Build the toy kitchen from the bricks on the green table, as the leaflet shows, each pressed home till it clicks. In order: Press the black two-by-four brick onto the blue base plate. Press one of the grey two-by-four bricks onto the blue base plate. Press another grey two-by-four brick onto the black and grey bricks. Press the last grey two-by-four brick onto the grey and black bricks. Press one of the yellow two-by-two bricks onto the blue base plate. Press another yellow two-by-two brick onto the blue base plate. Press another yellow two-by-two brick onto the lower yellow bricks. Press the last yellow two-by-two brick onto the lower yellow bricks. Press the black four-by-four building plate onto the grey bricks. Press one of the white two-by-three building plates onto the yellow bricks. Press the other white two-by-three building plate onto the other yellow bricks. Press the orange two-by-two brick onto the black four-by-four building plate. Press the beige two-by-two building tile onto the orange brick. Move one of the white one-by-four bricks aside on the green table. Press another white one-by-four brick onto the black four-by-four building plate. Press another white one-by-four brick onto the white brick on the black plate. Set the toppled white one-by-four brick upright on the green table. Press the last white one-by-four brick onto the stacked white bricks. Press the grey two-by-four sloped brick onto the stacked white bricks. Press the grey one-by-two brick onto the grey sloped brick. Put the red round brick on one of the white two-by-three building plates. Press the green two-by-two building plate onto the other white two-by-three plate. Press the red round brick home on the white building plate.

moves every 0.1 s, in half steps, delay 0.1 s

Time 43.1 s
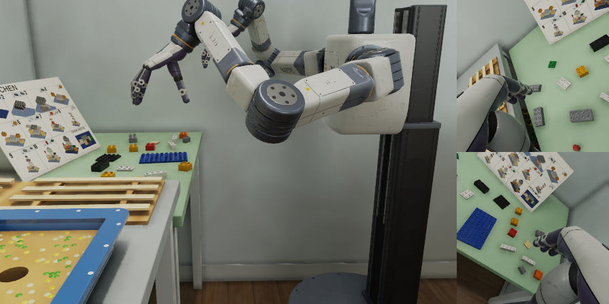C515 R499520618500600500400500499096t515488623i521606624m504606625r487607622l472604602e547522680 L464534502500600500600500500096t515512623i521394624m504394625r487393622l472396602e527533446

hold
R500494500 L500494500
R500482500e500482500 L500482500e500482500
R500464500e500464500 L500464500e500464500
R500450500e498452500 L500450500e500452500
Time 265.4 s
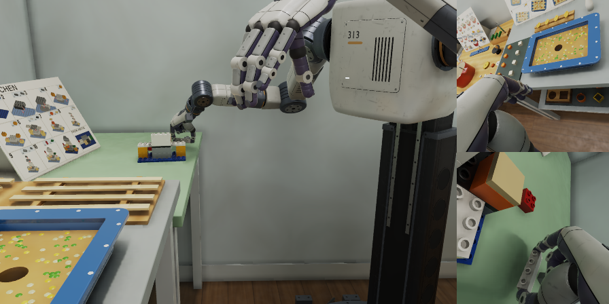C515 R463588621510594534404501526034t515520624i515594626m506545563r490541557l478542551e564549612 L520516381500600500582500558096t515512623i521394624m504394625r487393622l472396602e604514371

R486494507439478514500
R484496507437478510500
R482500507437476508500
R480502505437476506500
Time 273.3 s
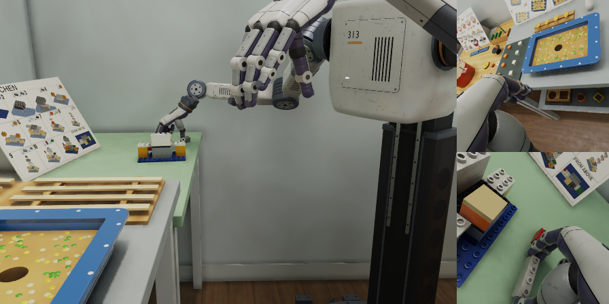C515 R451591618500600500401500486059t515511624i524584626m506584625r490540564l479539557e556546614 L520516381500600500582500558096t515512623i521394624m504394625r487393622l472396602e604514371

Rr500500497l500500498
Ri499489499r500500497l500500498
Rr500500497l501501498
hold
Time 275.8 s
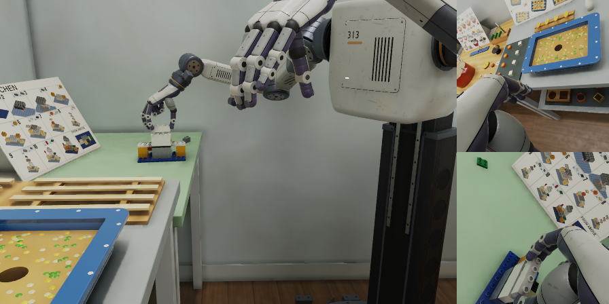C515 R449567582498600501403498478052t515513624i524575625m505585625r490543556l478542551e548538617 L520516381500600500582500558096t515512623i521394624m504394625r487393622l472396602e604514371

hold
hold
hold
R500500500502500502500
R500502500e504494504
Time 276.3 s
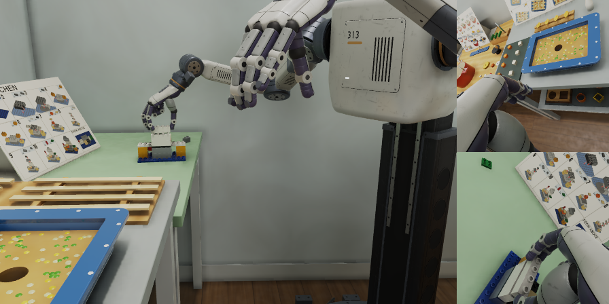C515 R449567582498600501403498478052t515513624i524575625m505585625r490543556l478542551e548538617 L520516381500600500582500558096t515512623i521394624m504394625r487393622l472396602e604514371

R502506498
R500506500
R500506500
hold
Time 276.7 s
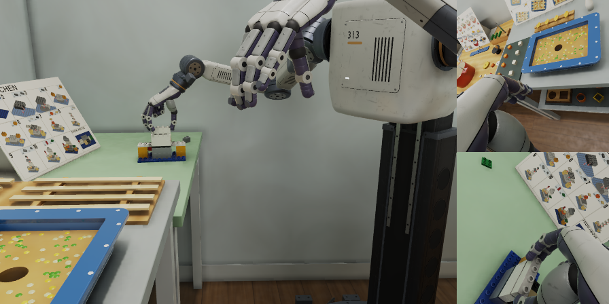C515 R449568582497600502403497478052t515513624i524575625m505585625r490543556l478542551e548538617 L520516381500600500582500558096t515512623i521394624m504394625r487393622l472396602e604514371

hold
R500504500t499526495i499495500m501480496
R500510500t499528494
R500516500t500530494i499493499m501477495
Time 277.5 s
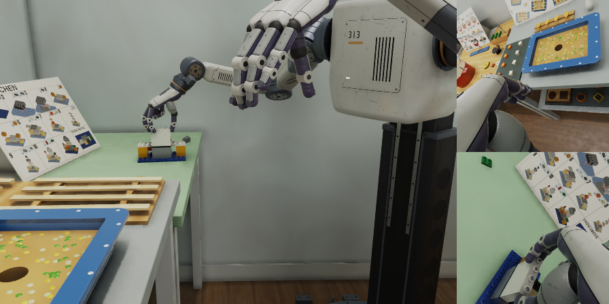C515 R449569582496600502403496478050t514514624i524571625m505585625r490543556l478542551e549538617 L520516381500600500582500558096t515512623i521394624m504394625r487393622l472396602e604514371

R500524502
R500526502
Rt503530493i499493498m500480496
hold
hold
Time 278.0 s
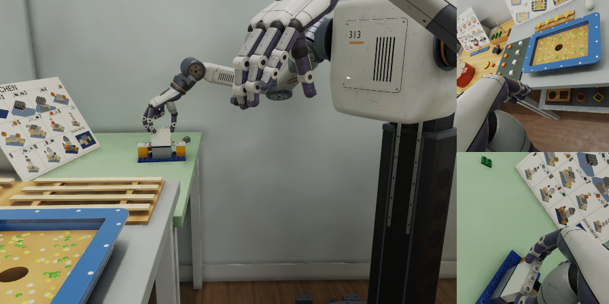C515 R449570582496600502403496478049t515514624i523570625m505586625r490543556l478542551e549538617 L521516381500600500582500558096t515512623i521394624m504394625r487393622l472396602e604515371

R498506502500500498500t501515498i499498500m501489499
R500508502t500499500i500502500m501499500
Rt500497500i500504500m500501500
Rt500496500i500506500m500503500
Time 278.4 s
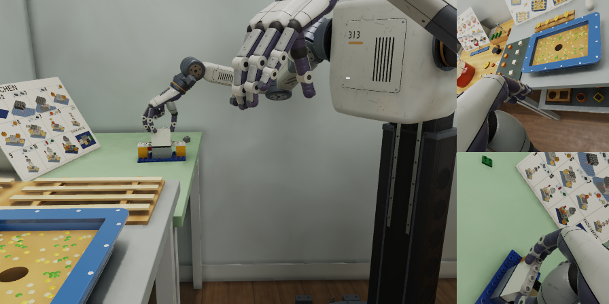C515 R449570582496600502403497478052t515512624i524570624m505587625r490543556l478542551e549538617 L520516381500600500582500558096t515512623i521394624m504394625r487393622l472396602e604515371

R500502502t500490500i500519501m500509500r500499502l500499501
R500494502t500489500i500523500m501513500r500496503l500498505
R500474500t500492500i500520500m501508500r500499505l500499504
R500452500t500497500i500506500m501499500r500499503l501498504
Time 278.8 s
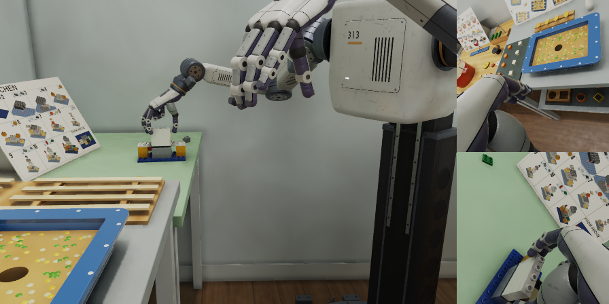C515 R449570582496600502403497478077t514502624i524591625m506598625r490541558l478540553e549538617 L520516381500600500582500558096t515512623i521394624m504394625r487393622l472396602e604514371

R500430500i500498500m500493500r500501505l501499504
R500418500m500494500l501499504
R500424498t501501500i500498500r500501503
R500444498r500500502
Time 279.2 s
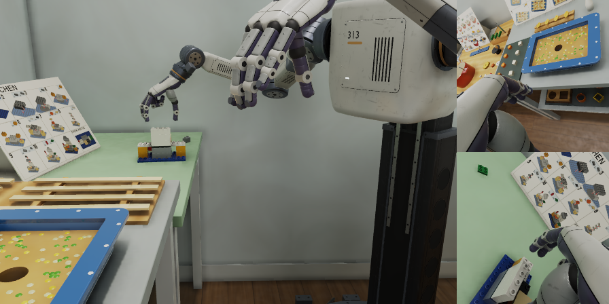C515 R449554582496600502403497478076t515501624i524592625m506593625r490541564l479539559e545535618 L520516381500600500582500558096t515512623i521394624m504394625r487393622l472396602e604514371

R500470500l500500501
hold
Rr500499501
hold
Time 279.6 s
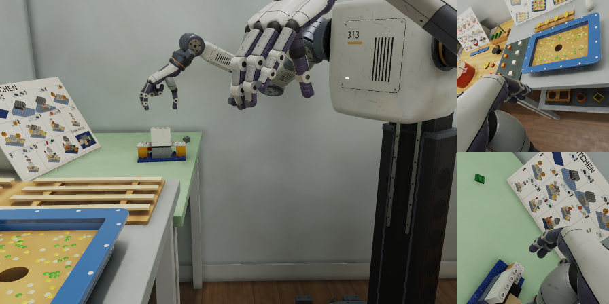C515 R449550582496600502403497478075t515502624i524592625m506592625r490540566l479539560e544534618 L520516381500600500582500558096t515512623i521394624m504394625r487393622l472396602e604514371

hold
B499498505
B496494518
B491488536
B487483551
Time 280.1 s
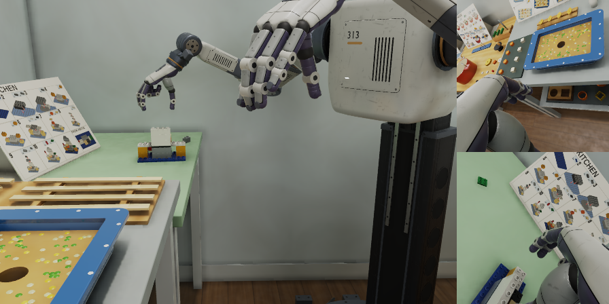C515 R444550574496600502404497471075t515502624i524592625m506592625r490540566l479539560e538534617 L529516378500600500577500564096t515512623i521394624m504394625r487393622l472396602e611514374

B485480560
R500500502 B484480561
R498500500 B485484554
B488489541
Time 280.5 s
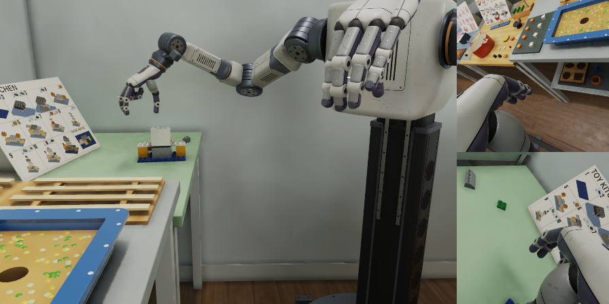C515 R436550557496600501410497456075t515502624i524592625m506592625r490540566l479539560e520534613 L550516377500600500567500575096t515512623i521394624m504394625r487393622l472396602e635515387

B493494523
hold
hold
hold
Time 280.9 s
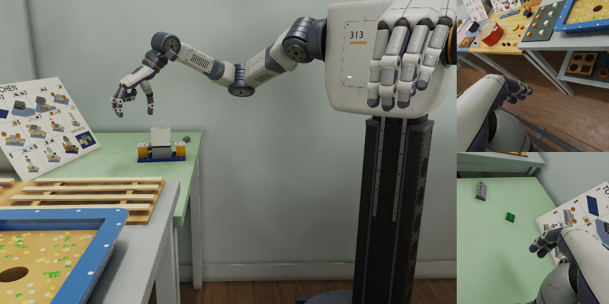C515 R435550552496600501412497453075t515502624i524592625m506592625r490540566l479539560e517534612 L556516377500600500563500577096t515512623i521394624m504394625r487393622l472396602e640515390

hold
hold
hold
hold
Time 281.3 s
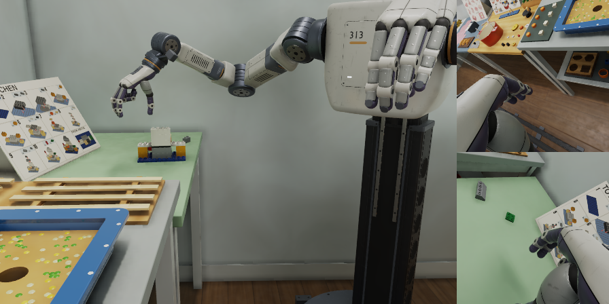C515 R435550552496600501412497453075t515502624i524592625m506592625r490540566l479539560e517534612 L556516377500600500563500577096t515512623i521394624m504394625r487393622l472396602e640514390

hold
hold
R498500500
R494504500500498502500
R488508497502494502500e495510492
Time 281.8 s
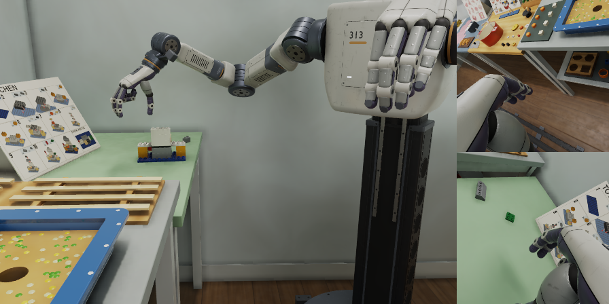C515 R434550552496600501412497453075t515502624i524592625m506592625r490540566l479539560e517534612 L556516377500600500563500577096t515512623i521394624m504394625r487393622l472396602e640514390

R482512495502492502500e491516485
R478514493504490504500e487520481
R474516492504488506500e487520479
R471518488506486506500e483522477
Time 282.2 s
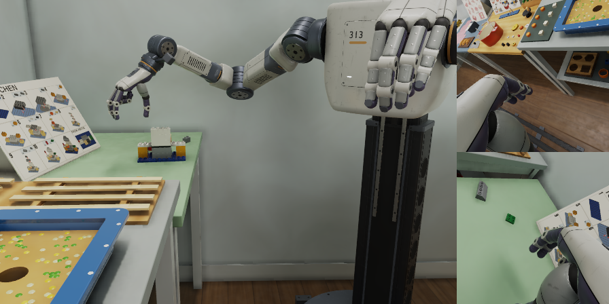C515 R431553551493600503415496447075t515502624i524592625m506592625r490540566l479539560e514537608 L556516377500600500563500577096t515512623i521394624m504394625r487393622l472396602e640514390

R465520486505484508500e480522471
R461522482507482508500e476526466
R457522477507478510500e474526462
R454522471509476513500e471524458
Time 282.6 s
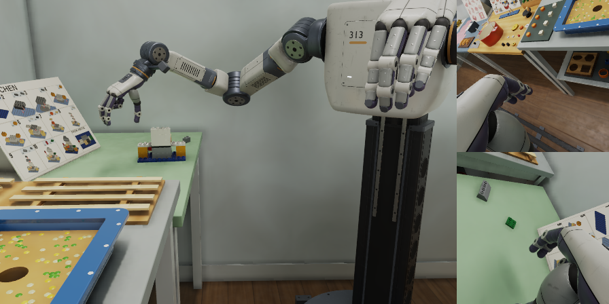C515 R423557548488599506422494438075t515502624i524592625m506592625r490540566l479539560e510542602 L556516377500600500563500577096t515512623i521394624m504394625r487393622l472396602e640515390

R450522467511476515500e469522454
R450520461513474515500e467520450
R449518455513474513500e463516446
R449514449511474513500e462512441
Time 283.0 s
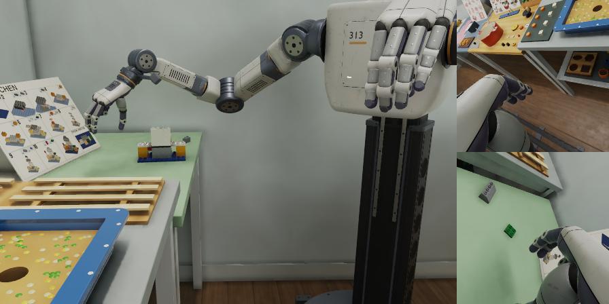C515 R413561541477597511435493424075t515502624i524592625m506592625r490540566l479539560e503546592 L556516377500600500563500577096t515512623i521394624m504394625r487393622l472396602e640514390

R453512445509478509500e462510439
R460508437506482504500e462506435
R466502432500488500500e460502433
R473498426496492496500e462496433
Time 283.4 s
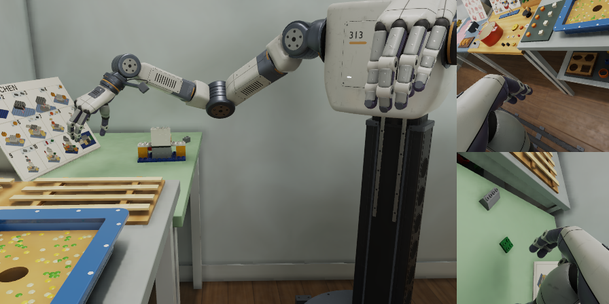C515 R404563530471595512447495416075t515502624i524592625m506592625r490540566l479539560e495546579 L556516377500600500563500577096t515512623i521394624m504394625r487393622l472396602e640514390

R481492421493496490500e462492433
R485486417491500485500
R489478417489502483500
R493470419489502483500
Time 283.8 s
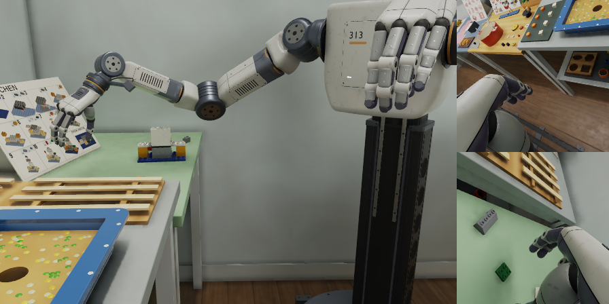C515 R400561514479597507448495415075t515502624i524592625m506592625r490540566l479539560e487544565 L556516377500600500563500577096t515512623i521394624m504394625r487393622l472396602e640515390

R497464424491502483500
R497458428493502486500e469462444
R498456432495502488500e473460450
R500454442497502490500e477460454
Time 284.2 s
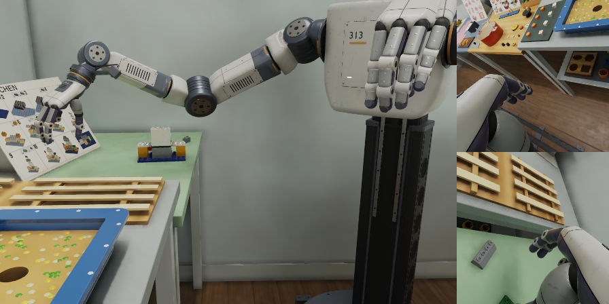C515 R400554498490599502446496416075t515502624i524592625m506592625r490540566l479539560e481537553 L556516377500600500563500577096t515512623i521394624m504394625r487393622l472396602e640514390

R499452448497502490500e481460457
R501452454497502492500e482462461
R501454460498502494500e486464467
R500458468500502496500e488466471
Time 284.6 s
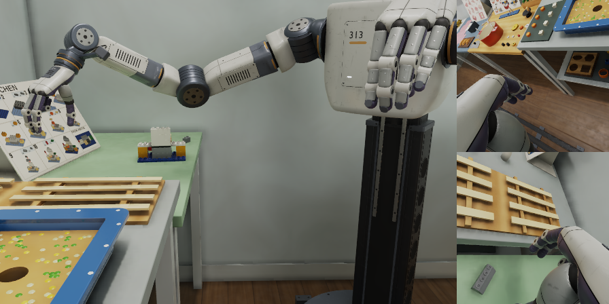C515 R400543487497600500445498417075t515502624i524592625m506592625r490540566l479539560e477529545 L556516377500600500563500577096t515512623i521394624m504394625r487393622l472396602e640514390

R500462474500502496500e492470475
R501468480498502496500e493476482
R501476486e495482488
R501484490500502498500e497486492
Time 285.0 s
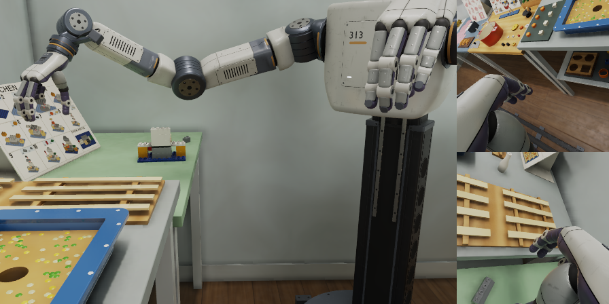C515 R401537483500600500444500417075t515502624i524592625m506592625r490540566l479539560e476523541 L556516377500600500563500577096t515512623i521394624m504394625r487393622l472396602e640515390

R500490494
hold
hold
R500504500
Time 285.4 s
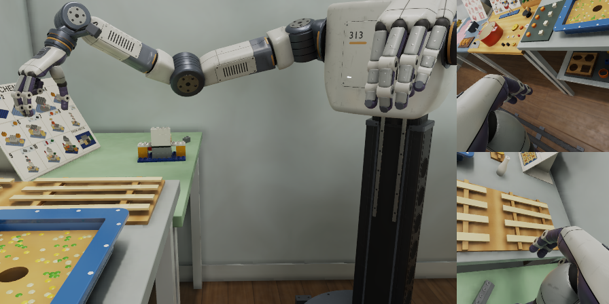C515 R401535482500600500443500418075t515502624i524592625m506592625r490540566l479539560e475522540 L556516377500600500563500577096t515512623i521394624m504394625r487393622l472396602e640515390

R500518500t500495500i500505500m500505500
R500538500
R500568502
R500592502
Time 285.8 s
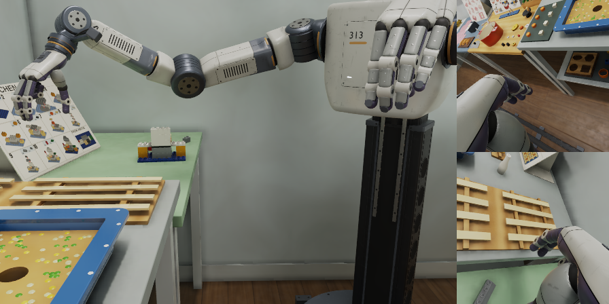C515 R401540482500600500443500418084t515497624i524596625m506597625r490540566l479539560e476526542 L556516377500600500563500577096t515512623i521394624m504394625r487393622l472396602e640515390

R500604500
R500606500
R500606500
R500608500
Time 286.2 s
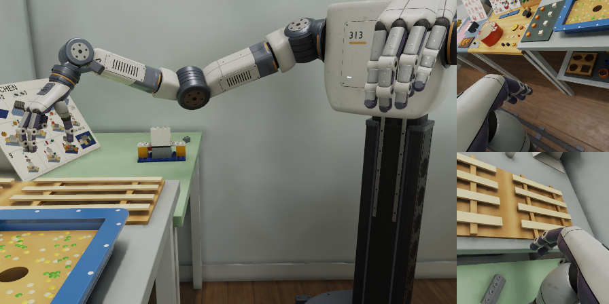C515 R401561482500600500443500418085t515497624i524597625m506597625r490540566l479539560e480535544 L556516377500600500563500577096t515512623i521394624m504394625r487393622l472396602e640515390

R500604500
R500596500
R502576500
R502556500
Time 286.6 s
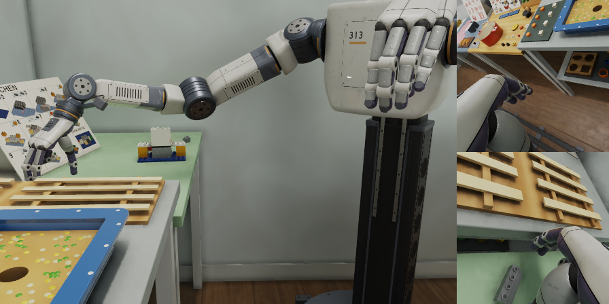C515 R401582482500600500443500418085t515497624i524597625m506597625r490540566l479539560e483541543 L556516377500600500563500577096t515512623i521394624m504394625r487393622l472396602e640515390

R500530500
hold
hold
hold
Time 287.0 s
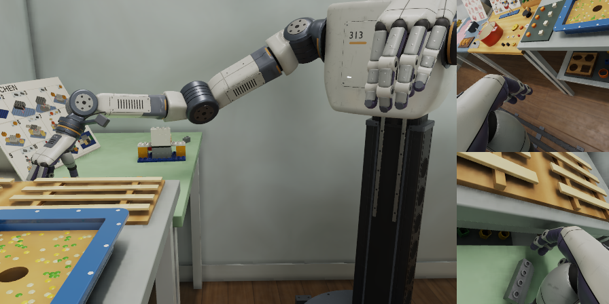C515 R401586482500600500443500418085t515497624i524597625m506597625r490540566l479539560e483542542 L556516377500600500563500577096t515512623i521394624m504394625r487393622l472396602e640515390

R500508502500498500500t500507500i500494500m500495500
R500518504
R500524502t500507500i500494500m500495500
R500522500t500507500i500494500m500495500
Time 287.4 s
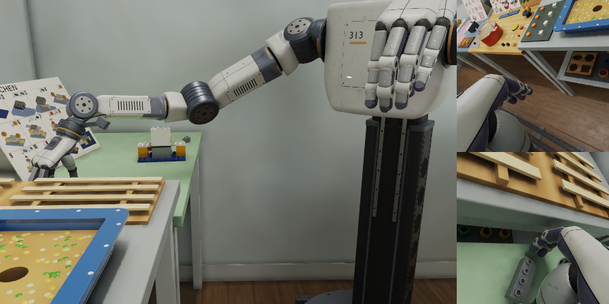C515 R401589483500600500444500417073t515503624i524591625m506592625r490540566l479539560e484543542 L556516377500600500563500577096t515512623i521394624m504394625r487393622l472396602e640515390

R500518500t500507500i500494500m500495500
R500514502t500506500i500494500m500495500
Rt500505500i500494500m500495500
Rt500500501i500499500m500495500
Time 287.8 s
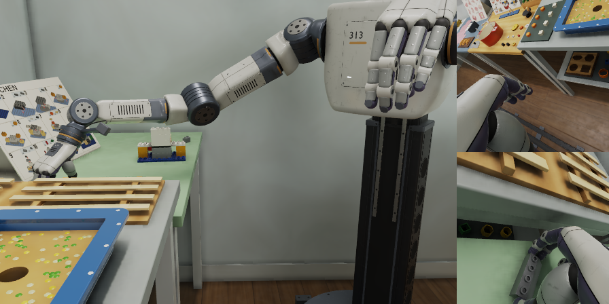C515 R401592483500600500444500417062t515509624i524585625m506586625r490540566l479539560e484544542 L556516377500600500563500577096t515512623i521394624m504394625r487393622l472396602e640515390

Rm500495500
Rt500505500i500497500m500499500
Rt501515499i500493500m500496499r500500498l500501498
Rt501523497i499490500m500493499r500500497l501500497
Rt501524497i499489500m500490499l501500497
Ri499487499m500489498r500500497l501501497
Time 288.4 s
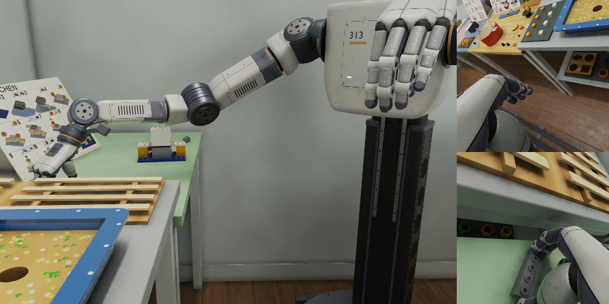C515 R401592483500600500444500417059t515511624i524584625m506585625r490540564l479539557e484544542 L556516377500600500563500577096t515512623i521394624m504394625r487393622l472396602e640515390

Rr500500497l501500498
R502488500l500500498
R502464504500502500500r500500497l500500498
R509438521500508500500
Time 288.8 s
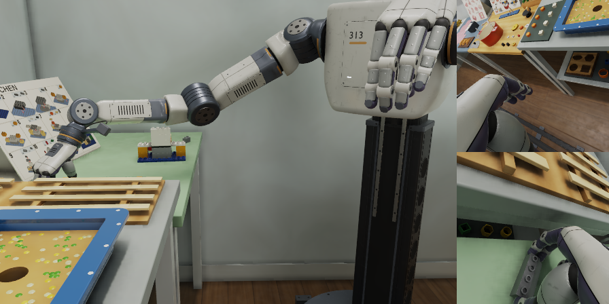C515 R401591483500600500444500417058t515511624i524584625m506584625r490540561l479539555e484543543 L556516377500600500563500577096t515512623i521394624m504394625r487393622l472396602e640515390

R519424543500512500500r500501497l500501498
R532424566500516500500
R539432583498520500500
R544444591500522498500t502523496r499501499l500501499
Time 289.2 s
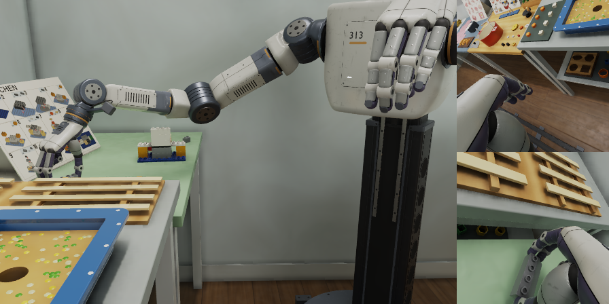C515 R405576492499600500437500423058t515511624i524584625m506584625r491541557l479541552e486545559 L556516377500600500563500577096t515512623i521394624m504394625r487393622l472396602e640515390

R544454595500524498500
R546460597500526498500
R548466599500528498500t502523497r500501499l500501499
R548470601500528498500
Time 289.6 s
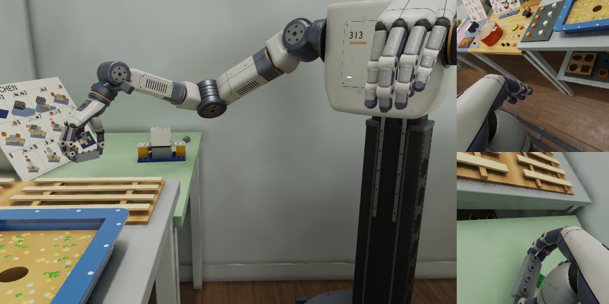C515 R414567511499600500425499434058t515511624i524584625m506584625r490542557l478541552e493544580 L556516377500600500563500577096t515512623i521394624m504394625r487393622l472396602e640515390

R548474603500528498500
R549478605500530498500
R550480603500530498500
R547484605500530498500
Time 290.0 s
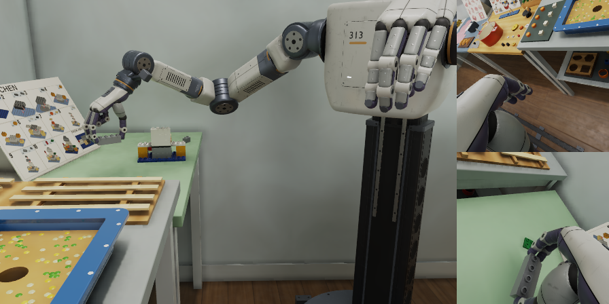C515 R424562531499600499413499451058t515511624i524584625m506584625r490542556l478542551e505547593 L556516377500600500563500577096t515512623i521394624m504394625r487393622l472396602e640515390

R549486607500528498500
R549490607502528498500
R549492605502528498500
R549494605500526498500
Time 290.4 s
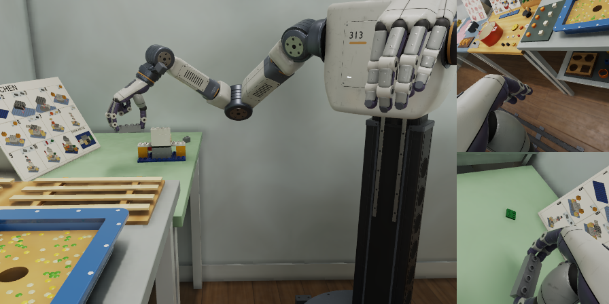C515 R433559552499600499405499468058t515511624i524584625m506584625r490542556l478542551e518553599 L556516377500600500563500577096t515512623i521394624m504394625r487393622l472396602e640515390

R549498607500524498500
R549504607502520498500
R548508601502518498500
R541516583500514498500
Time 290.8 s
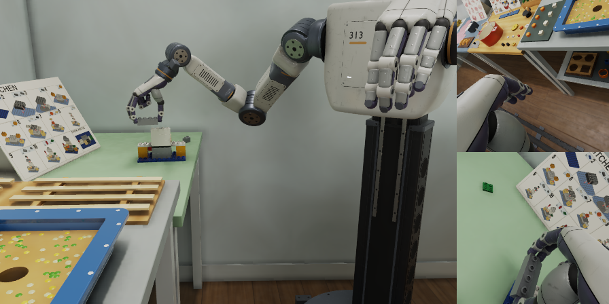C515 R443558572500600500401500483058t515511624i524584625m506584625r490542556l478542551e531558602 L556516377500600500563500577096t515512623i521394624m504394625r487393622l472396602e640515390

R526524558500510500500
R514524531
R505514514
R502506504
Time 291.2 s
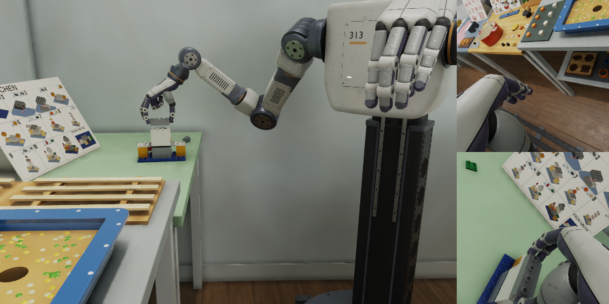C515 R448562583500600499401499489058t515511624i524584625m506584625r490542556l478542551e538561602 L556516377500600500563500577096t515512623i521394624m504394625r487393622l472396602e640515390

hold
hold
R498502500502502500500
R498506502t503524497r500501500
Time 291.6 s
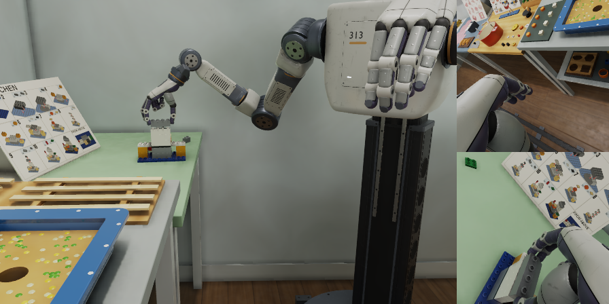C515 R448563583500600500401500489058t515511624i524584625m506584625r490542556l478542551e538561602 L556516377500600500563500577096t515512623i521394624m504394625r487393622l472396602e640515390

R498508502500502500500
R500508502
hold
R500504500
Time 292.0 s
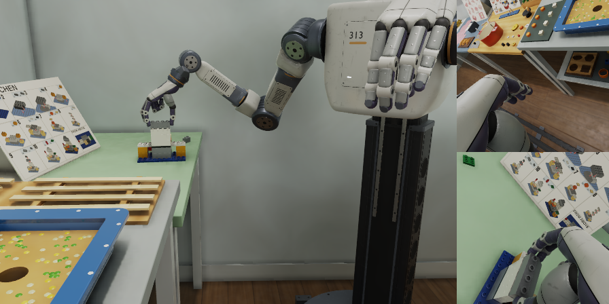C515 R448564583500600500400500490058t516511624i524584625m506584625r490543556l478542551e539561602 L556516377500600500563500577096t515512623i521394624m504394625r487393622l472396602e640514390

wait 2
Rt502527495i498486498m499488498
R500508500t503532493i498483498m499486497
R500514500t503533493m500485497
R500518500
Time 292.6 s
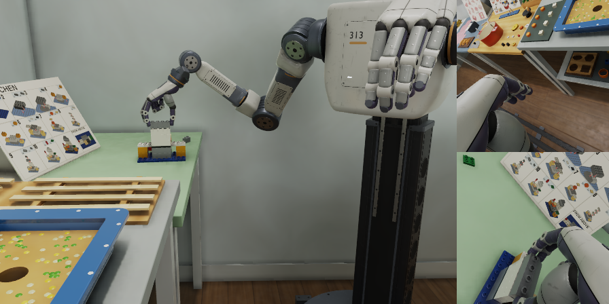C515 R448564583499600500401499490058t516511624i523584625m506584625r490543556l478542551e539561601 L557516377500600500563500577096t515512623i521394624m504394625r487393622l472396602e640515390

R500520502t503533493
R498522502
R500520500
R500522500
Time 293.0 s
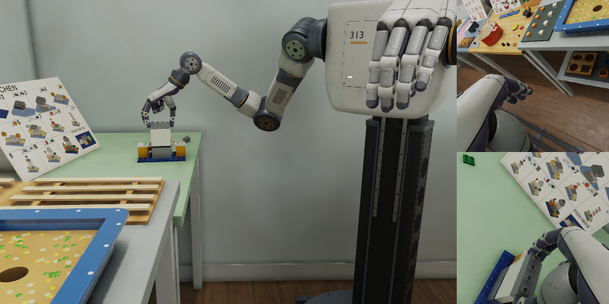C515 R448565583499600500401499490058t516511624i523584625m506584625r490543556l478542551e539562601 L557516377500600500563500577096t515512623i521394624m504394625r487393622l472396602e640515390

R498524502
R498524502
hold
hold
R498506502500500498500t501525496i499487499m500489498
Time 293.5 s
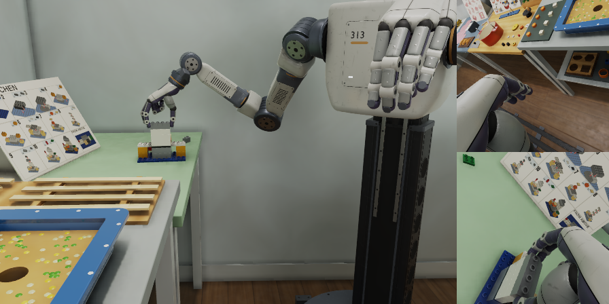C515 R448565583499600500400499490058t515511624i523584625m506584625r490543556l478542551e539562601 L557516377500600500563500577096t515512623i521394624m504394625r487393622l472396602e640515390

R500508502t500509500i500496500m500496500
Rt500499500i500501500m500501500
Rt500497500i500503500m500503500
R502506500t500496500i500505500m500505500
